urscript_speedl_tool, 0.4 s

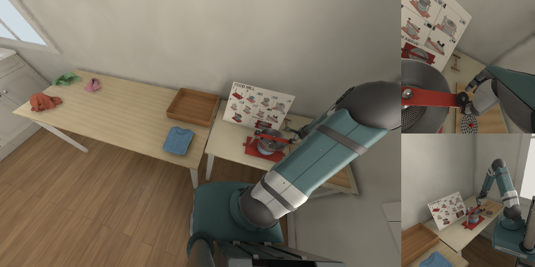R 556 689 414, 0 100 0, 74 1 68, 22, tips 6 20 124, 15 68 126, 7 44 74. Base. Head 2 56. Camera 864, 0 83 56, 100 0 0

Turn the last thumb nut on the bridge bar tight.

speedl(in_tool([0.028, -0.073, 0.000, 0.00, 0.00, -0.06]), a=5)
rq_move(221)
set_thumb([0.010, 0.009, -0.005])
set_index([0.000, 0.000, 0.000])
set_middle([0.000, 0.000, 0.000])
set_base([0.001, 0.000, 0.005])
set_head([0.00, 0.00])
